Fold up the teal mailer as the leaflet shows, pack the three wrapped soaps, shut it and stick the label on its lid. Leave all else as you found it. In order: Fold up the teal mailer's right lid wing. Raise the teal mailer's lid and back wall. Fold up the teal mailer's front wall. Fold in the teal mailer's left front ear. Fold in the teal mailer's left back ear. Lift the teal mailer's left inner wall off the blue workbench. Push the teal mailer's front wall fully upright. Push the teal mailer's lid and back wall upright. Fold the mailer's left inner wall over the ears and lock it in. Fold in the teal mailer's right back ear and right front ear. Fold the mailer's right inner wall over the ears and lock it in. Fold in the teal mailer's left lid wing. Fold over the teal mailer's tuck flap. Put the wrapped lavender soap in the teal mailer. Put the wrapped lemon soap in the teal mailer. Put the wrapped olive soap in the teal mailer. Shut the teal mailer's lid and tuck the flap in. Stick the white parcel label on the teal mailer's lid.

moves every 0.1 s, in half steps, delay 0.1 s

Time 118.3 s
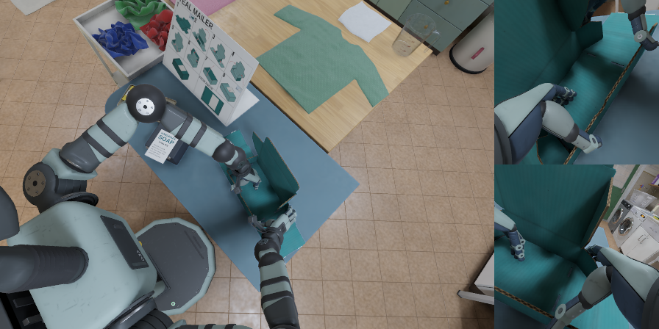C570 R534724285476588541591505542080t513468589i518610590m503611591r489611588e523624212 L510728308469590469409462481081t513507602i518411604m503410605r489410602e448635338

hold
hold
hold
Lr499501500
Rt495506505
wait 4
Rt494507505i500497502 L484506497t499493504i500502501m500501501r500501500
L480488495t499493503i500505501m500505500r500505500
L482462495t500494502i500508501m500511500r500508500
Rt494507506i500497503 L486436501t500501500i500509501m500511500r500510500
L486426507500502500500i500510500m500511500r500510500
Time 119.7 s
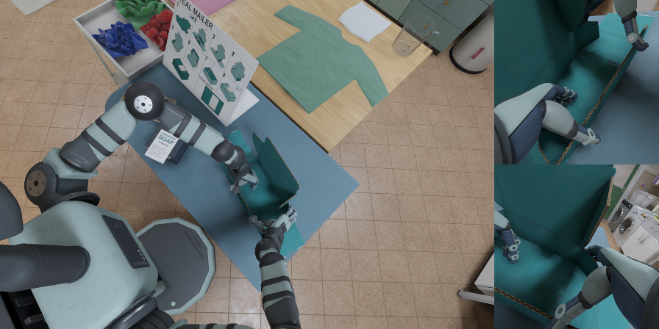C570 R534724285476588541591506542080t513468588i518610590m503611591r489611588e523624212 L508723307466588468411459481071t512501605i518418605m503417605r489417602e445630338

L487430513500506498500i500510500m500511500r500511500
L487446521502512494500i500510500m500510500r500510500
L490464531503518488500t500487501i500503500m500501500r500503500
L491484541503526482500t500499500m500501500
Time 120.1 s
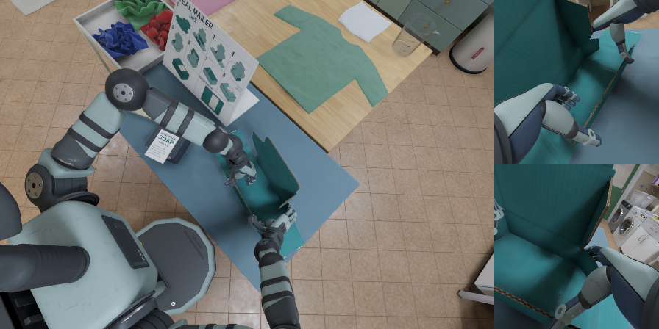C570 R534723285476588541591505542080t513469589i518611590m503611591r489611588e523624212 L505710311467590472409462486063t512505605i518429606m503429605r489429602e438622340

Ri500496502 L493498549504534478500t500498500i500502500m500503500r500502500
L494506553506536476500t500499499m500504500e463514541
Ri500495502 L494506553506538474500t500493499
L492508553506538474500t500491500
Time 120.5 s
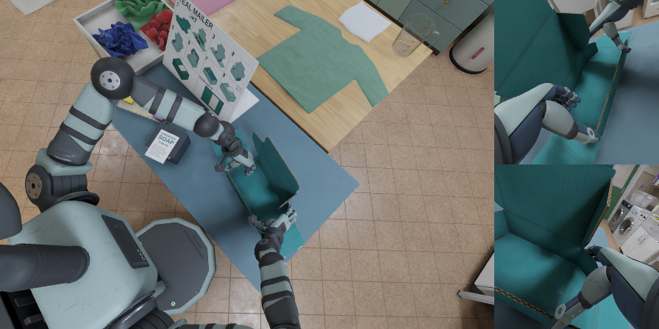C570 R534723285476588541591506542080t513469589i517610589m503611591r489611588e523624212 L504709321477596482403478508055t512499605i518431606m503431606r489431602e429624348

L492508555506538474500t500497500i500503500m500501500
L492508553506538474500t501487500i500509499m500505499
R496514504 L492510553506538476500t500501500i500500499m500500499
Ri501497503 L494512553506536476500t500499500i500497500m500499500
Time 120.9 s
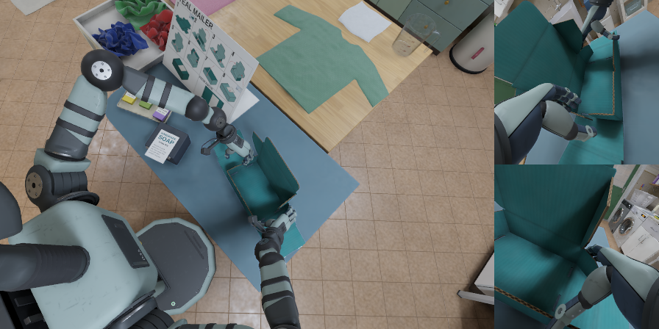C570 R534723285476588541591506542080t513469589i517610589m503611591r489611588e523624212 L503711334494600492407498538040t513488605i518437605m503435605r489431602e422627355

Rt495507505 L493516549506536476500t500501499
L497528538504534478500
L502542526503530480500
Ri501496503 L505552516501526484500
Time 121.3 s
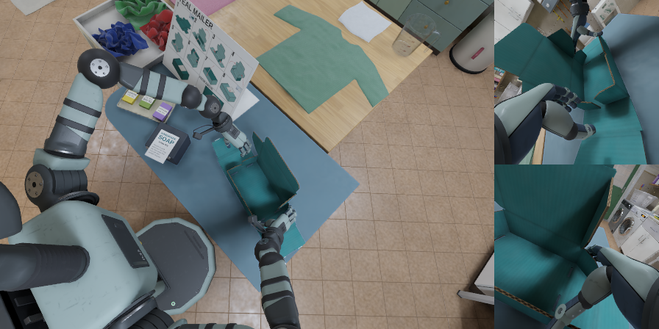C570 R534723285476588541591506542080t513469589i518610589m503611591r489611588e523624212 L503715342508600496418509557045t513489604i518432605m503432605r489431602e419634359

L507550508501522488500
L510536495501514492500
Ri501496503 L511518485502508496500
L513506479
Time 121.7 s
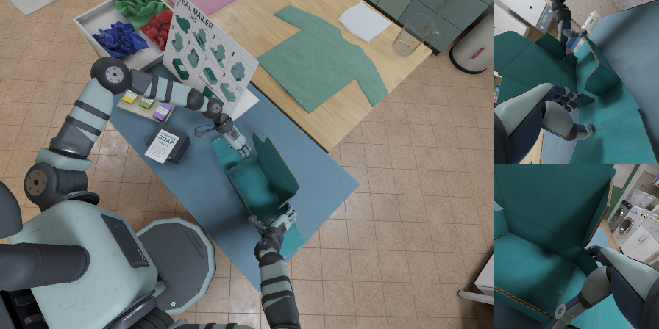C570 R534723285476588541591506542080t513468589i518610590m503611591r489611588e523624212 L505724342515599495428515568045t513489604i518432605m503432605r489431602e423640359

L511500479
L502484494m500499500
Rt495508506 L491464511498502500500
L477438520496508500500
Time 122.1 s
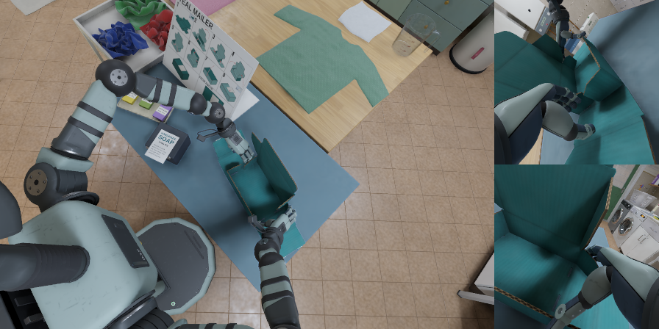C570 R534723285476588541591505541080t513468589i518609590m503611591r489611588e523624212 L506722340515599495429515569044t513489604i518432605m503432605r489431602e422638359

L467424522494514502500
Ri501497502 L458430533494518502500
L451452545492520501500
L444482564492522501500
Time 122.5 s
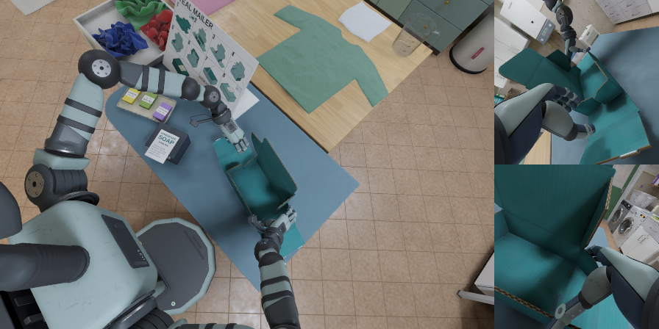C570 R534723285476588541591505541080t513469589i518609590m503611591r489611588e523624212 L499708345514599490436517575045t513489604i518432605m503432605r489431602e414632360

L437504577492522501500
Ri501498502 L433514581492524499500
L437514577492522499500
L461510549494514500500
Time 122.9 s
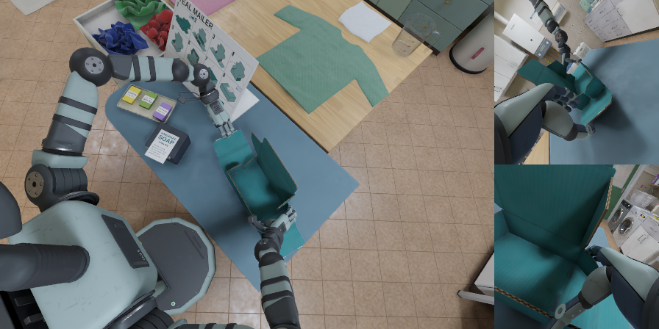C570 R534724285476588541591505541080t513469589i518610590m503611591r489611588e523624212 L485708361513598482450522584045t513489604i518432605m503432605r489431602e410637363

Ri500497502
L500500500
L502498498
hold
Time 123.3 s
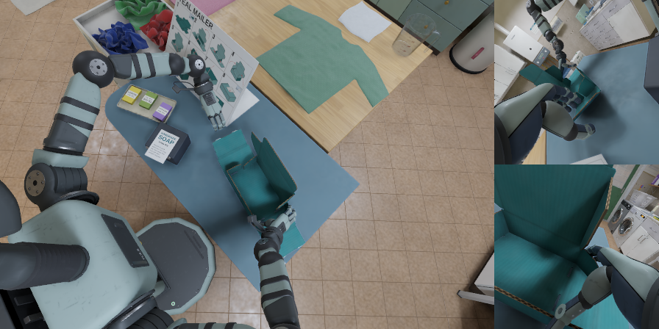C570 R534724286476588541591505541080t513469589i518610590m503611591r489611588e523624212 L482709365511597480453523585045t513489604i518432605m503432605r489431602e410639363

Rt494508506i500497501
L500500498
L502500496
hold
hold
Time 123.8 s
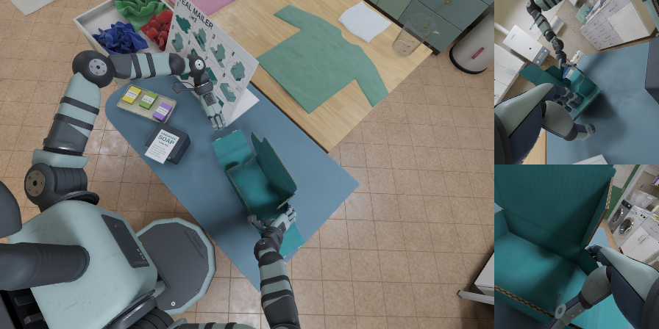C570 R534724286476588541591506542080t513469589i518610589m503611591r489611588e523624212 L482709365511597480453523585045t513489604i518432605m503432605r489431602e410638363

hold
L500516496498500498500
R496512502i501498502 L502530494494500496500
L502538494492500495500
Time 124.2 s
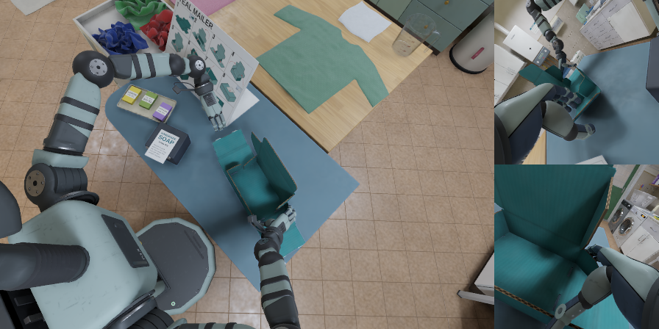C570 R534724286476588541591506542080t513469589i518610589m503611591r489611588e523624212 L482711364512597479453524585045t513489604i518432605m503432605r489431602e411641364

R496512502 L502536496492500495500
R496512500i500497503 L502536494492498497500
Rt494508505 L502536494492498497500
R494512500 L501536492492500495500
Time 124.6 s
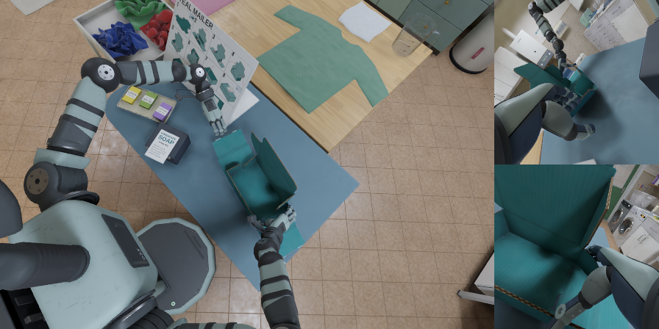C570 R534724286476588541591505541080t513469589i518611589m503611591r489611588e523624212 L483719363515595473454531583045t513489604i518432605m503432605r489431602e411649365

L501534492492500495500
L505524488492500497500
L509510481494500496500
Ri501496503 L514488471494500496500
